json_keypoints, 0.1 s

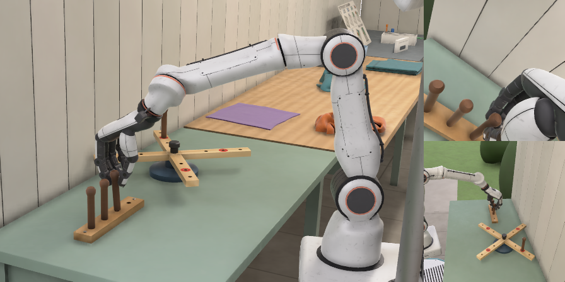R 666 32 906, 1 0 -100, 96 -29 0, 6, tips 21 52 176, 30 85 178, 5 75 176, -18 77 172, -39 79 155. Camera 226 1677 1548, 11 -95 -30, -99 -13 4
{"arm": {"points": [664.8, 31.5, 1026.2, 652.8, 35.8, 906.2, 678.2, 28.2, 906.3], "thumb": [21.1, 52.2, 175.6], "index": [29.7, 85.0, 178.2], "middle": [5.5, 75.0, 176.3], "ring": [-17.6, 76.5, 172.4], "little": [-39.1, 79.4, 155.2]}}

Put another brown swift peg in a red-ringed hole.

{"arm": {"points": [662.8, 29.1, 1050.2, 654.0, 32.4, 930.2, 673.2, 26.7, 930.3], "thumb": [22.1, 63.4, 171.9], "index": [29.7, 74.7, 175.0], "middle": [5.5, 72.8, 175.9], "ring": [-17.6, 75.5, 172.4], "little": [-39.0, 78.3, 155.2]}}
